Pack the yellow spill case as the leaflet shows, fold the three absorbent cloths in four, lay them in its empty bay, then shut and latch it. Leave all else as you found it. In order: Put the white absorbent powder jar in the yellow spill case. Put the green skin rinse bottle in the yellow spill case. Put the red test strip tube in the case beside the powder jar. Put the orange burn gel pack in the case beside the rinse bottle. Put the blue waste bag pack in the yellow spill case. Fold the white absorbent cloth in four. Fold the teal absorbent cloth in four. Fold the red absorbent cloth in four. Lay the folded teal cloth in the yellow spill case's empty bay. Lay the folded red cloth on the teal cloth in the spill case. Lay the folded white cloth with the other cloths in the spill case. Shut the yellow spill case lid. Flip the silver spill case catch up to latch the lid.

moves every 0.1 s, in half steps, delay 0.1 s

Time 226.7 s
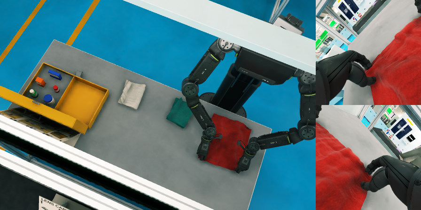C568 R608969354498600492475492403029t512519604i520560605m505561605r492534555l482533550e577881427 L660969337497600493540508591029t512481604i520440606m505439605r492466555l482467550e731882371

Rt501498501 L502510499498500501500
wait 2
Rt502497501
Rt501501500i500497500m500497500 Lt501499501i500504500m500503500
Rt501503500i500498500 Lt501496499i500503499m500503499
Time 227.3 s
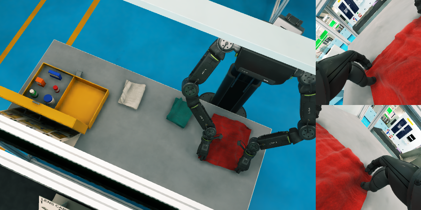C568 R608969354498600492475492403029t512519604i520560605m505561605r492534555l482533550e577881427 L660969336496600493540508591029t512481604i520440606m505439605r492466555l482467550e731882371

Rt502512497i500494498m500494498r500500498l500500498 Lt501488497i500507498m500506498r500500498l500500498
Rt502520495i499491498m500491497 Lt502480494i499510497m500509497l501500498
Rt503520494i499491498m500491497r500500497l501500498 Lt502482495m500509497r500500497
Ri499493499l501501498 Li499506499l501499498
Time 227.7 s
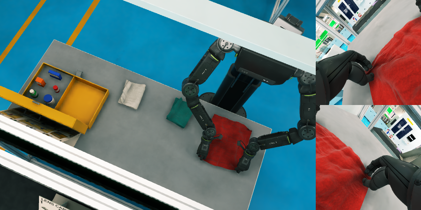C568 R608970354498600492475492403008t513532601i519553604m505553603r492534554l482533549e577882427 L661970336497600493540508591007t513467601i519449603m505447603r492466554l482467549e731883371

Rt501507498i500494499m500495499r500500498 Lt501493498i499505499m500504499r500500498l501500498
Rt500505499r500500498l500500498 Lt501493498m500504499r500500498
Rt500506498i500494498m499495499r500500498l500500498 Lt501492498i500506499m500505499r500500498l500500498
Rt500505499i499494499r500500498 L500502503i500507499r500500498l500500498
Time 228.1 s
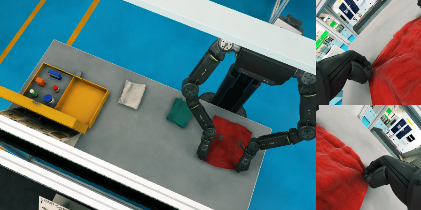C568 R608970354498600492475491404000t514538600i520550604m505549603r492534551l482533546e577882427 L660970336496600492540509591000t514463600i519450603m505450603r492466551l483467547e731883371

Rt500507497i499493498m499494498r500500498l500500498 Lt501492497m499506498r500500498
Rt501508497i499492498r500500498 Lt500491496i499508498m499506498r500500498l500500498
Rt501509497m500494498r500501498l500501498 Lr500499498
Lt500490496i499508497m500506498l500499499
Rt501510496i498492497m500493497
Ri498491497r500501499l500501499 Li498509498r500499499
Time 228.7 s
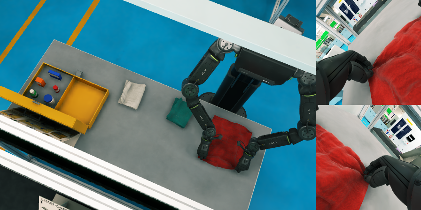C568 R608970354498600491475491404000t514538601i520549605m505548604r492534548l482534543e577882427 L660970336496600492540509591000t514463601i520451604m505452603r492466548l482466544e731883371

Lt500489496m500506498l500499499
hold
Rr500501499 Lt501488495i499509497m500507498r499499499
R500500503t501511496 L501504502t501487494i499510496
R500496503 L501500502m499507497
R500492503m500493497 L503496503e499492493
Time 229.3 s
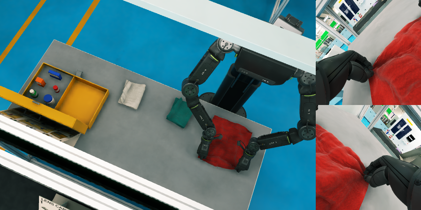C568 R608970354498600491475491404000t513539601i520549605m505548604r492536547l482535543e577882427 L660970336496600492540509591000t515464602i520452605m506453604r491464547l482465543e731883371

R500486503t501511495i498490497m500492497 L503490503
R502480506 L504482505
R503474510i498489496e483486498 L505474509
R507468515t502512494m500492496 L506468513
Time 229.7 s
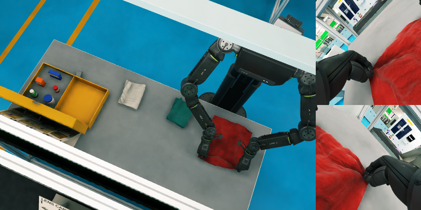C568 R608968354498600492475491404000t513538602i519549605m505547604r492536547l482535543e576881428 L660968336496600492540509591000t515464602i520452605m505454604r491464547l482465543e731882370

R509466521 L505464519
R512464524 L505464522
R513464526 L506464523
R512470521 L505472522
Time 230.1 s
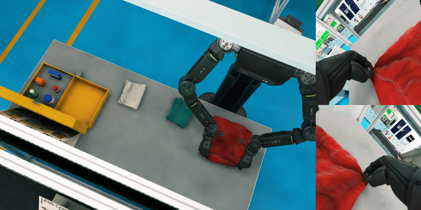C568 R610963357498600492475491404000t513538602i519548605m506547604r492536547l482535543e572879428 L661963339496600492540509591000t515464602i520452605m505454604r491464547l482465543e735880370

R510482515 L504482515
hold
hold
hold
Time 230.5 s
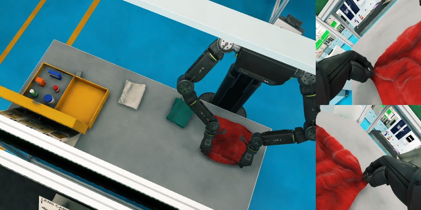C568 R611960359498600492475491403000t513538602i519548605m506547604r492536547l482535543e570878430 L662960341496600492540509591000t514464602i520452605m505454604r491464547l482465543e737878370

R500498503
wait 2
R502488509 L503488507
R505478516 L504478515500502500500
R510460531500502500500 L509460527
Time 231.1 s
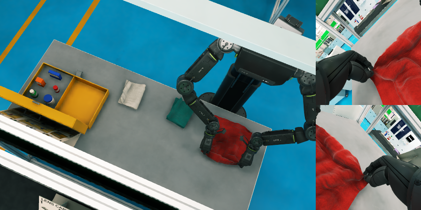C568 R611959360498600492475491403000t513538602i519548605m506547604r492536547l482535543e570878430 L662959341496600492540509591000t514464602i520452605m505454604r491464547l482465543e738878370

R514446543e471480515 L513448538500504500500
R517442556500504500500e469480520 L515444550500506500500
R520444563e472484523 L517446556
R521450570500504500500e476492527 L520452563500506500500
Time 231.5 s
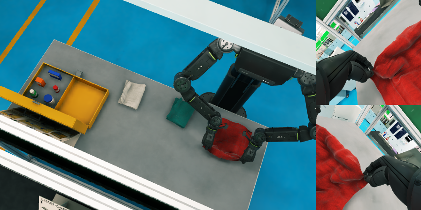C568 R613952366498600492474491404000t513538602i519548605m506547604r492536547l482535543e566875433 L664952347496600492542509590000t515464602i520452605m505454604r491464547l482465543e742876370

R523456576500504500500e478496530 L523456569500506500500
R525464582500504500500e482502532 L525462575500506500500
R526470587500506500500e488508533 L527468578500506500500e530490512
R526482587e494514533 L526480580
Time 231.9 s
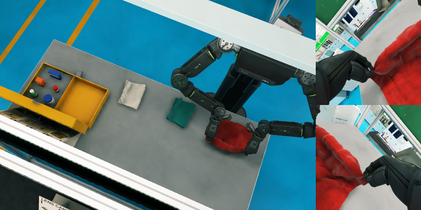C568 R617945378498600491472491404000t513538602i519548605m506547604r492536547l482535543e562874437 L667945357496600492545509589000t515464602i520452605m505454604r491464547l482465543e748873371

R528492585498504501500e501520533 L527492578498504501500
R528508583496504501500e510532544 L526506577497504503500
R527518581494504502500e519548572 L526516574494504502500
R524522568494504502500e523550576 L520520563494502502500
